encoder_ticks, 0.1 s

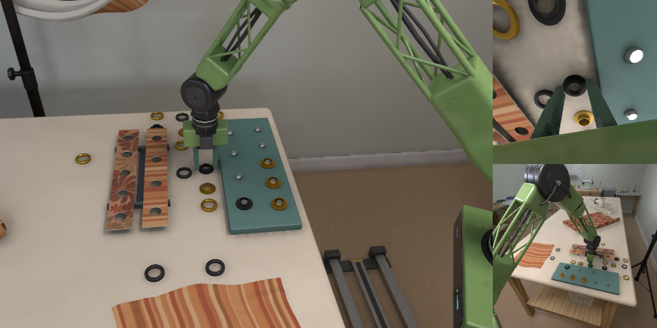R joints 3 42 107 0 31 60, 835 -41 7, 0 0 -100, -89 -46 0, 38. Torso joints 666. Base. Camera 436 830 784, 24 -74 -62, -94 -34 4
2082,2526,3260,2046,2405,2725,38,666,0,0,2048

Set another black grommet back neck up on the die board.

2082,2528,3260,2046,2403,2725,38,666,0,0,2048
